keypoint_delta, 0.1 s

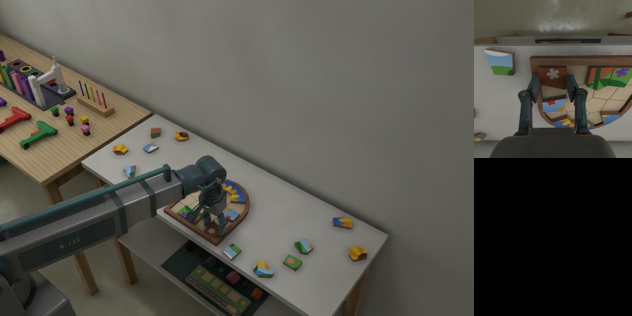R -89 1085 916, 1 100 0, -80 1 60, 48. Base. Camera 1116, -1 66 75, 100 2 0

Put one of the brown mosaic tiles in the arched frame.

R500500500512499491488500509
